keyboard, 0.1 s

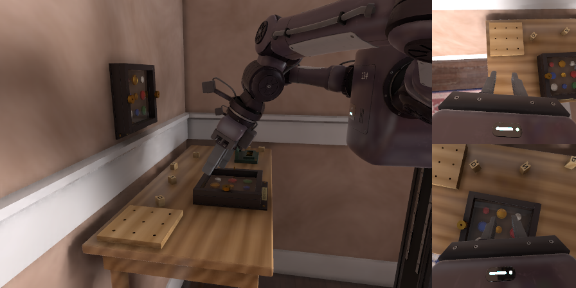R 20 284 879, -46 89 -4, -9 0 100, 34. L -9 194 580, -47 87 17, 32 -1 95, 34. Base. Camera 383, 0 25 97, 100 0 0

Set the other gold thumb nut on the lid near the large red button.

R> a2 w23 e3
